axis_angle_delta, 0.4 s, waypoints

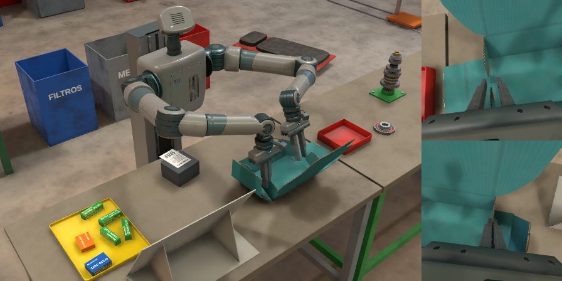R 695 -101 69, 16 -1 -99, -9 -100 0, 3. L 668 160 50, 35 -2 -94, -10 -99 -1, 30. Base. Camera 1547 -1243 1266, -58 57 -57, 70 71 -1

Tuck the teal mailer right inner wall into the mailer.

right position: -2.8 0.2 -2.4; rotation: 0.07 1.00 -0.01 7.7; gripper: 0.4
left position: -3.1 0.4 8.3; rotation: 0.35 0.21 -0.91 18.0; gripper: 6.5
base: 0.0 0.0 0.0
